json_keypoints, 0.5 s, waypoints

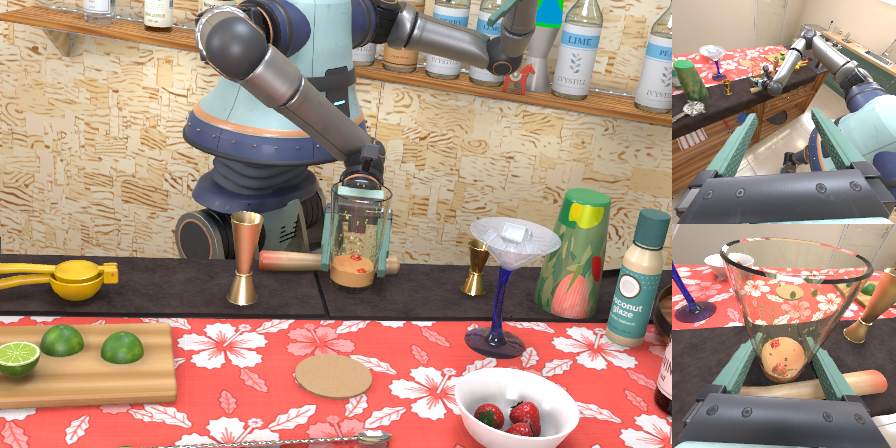R 480 -412 44, 50 -76 -42, -84 -55 0, 69. L 352 83 353, -5 -89 -45, -94 -11 32, 80. Camera 1097 -1381 576, -52 77 -38, 80 59 10
{"right": {"points": [420.5, -321.1, 94.4, 517.4, -387.9, 44.3, 443.0, -436.6, 44.0]}, "left": {"points": [358.0, 190.1, 406.8, 305.3, 77.5, 368.8, 399.5, 88.5, 337.1]}}

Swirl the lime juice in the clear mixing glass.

{"right": {"points": [402.0, -346.0, 219.0, 496.0, -414.0, 169.0, 430.9, -458.9, 170.3]}, "left": {"points": [357.8, 190.1, 406.9, 305.2, 77.5, 368.9, 399.4, 88.5, 337.2]}}
